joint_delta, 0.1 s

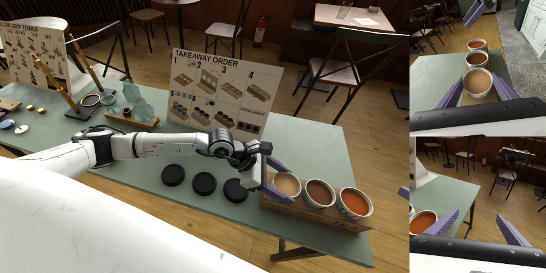R joints -17 51 22 105 -103 48 -27, 509 -445 137, 77 26 -58, 32 -95 -1, 110. L joints 44 26 -72 101 -115 39 -19, 421 -118 86, 15 -80 -58, -98 -18 0, 79. Torso joints 374. Base. Head 23 52. Camera 140 29 576, 57 24 -78, 39 -92 0

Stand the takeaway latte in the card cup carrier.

L499500499498501499498517 B500500500 E499500
